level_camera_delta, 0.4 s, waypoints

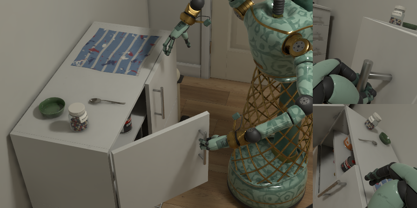R 33 1174 1733, 0 100 0, -88 0 -47, 81, tips 13 -10 103, 18 89 104, 3 90 105. L 108 1373 1407, -56 50 66, 76 0 65, 0, tips 12 -40 102, 18 -41 105, 4 -37 103. Camera 2129, -3 64 77, 100 5 0

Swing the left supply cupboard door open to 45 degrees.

R500500500500500500500 L501500496500501500500t503488494i498512494m501504497
